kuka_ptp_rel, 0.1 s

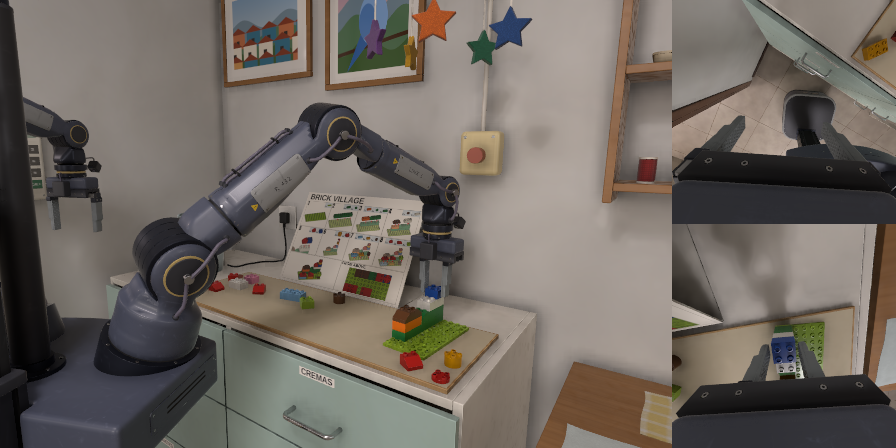R joints 40 37 -8 61 -9 67 -14, 427 -618 91, 0 0 -100, -50 -87 0, 40. L joints -18 2 -15 111 -21 69 11, 358 259 213, 0 0 -100, 0 -100 0, 110. Torso joints 536. Base. Camera -544 -595 400, 96 21 -17, 21 -98 0

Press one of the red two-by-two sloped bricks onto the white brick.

R: PTP_REL {A1 -0.11, A2 -0.82, A3 0.07, A4 0.00, A5 -0.12, A6 0.87, A7 -0.53}
R: GRIP(45.4)
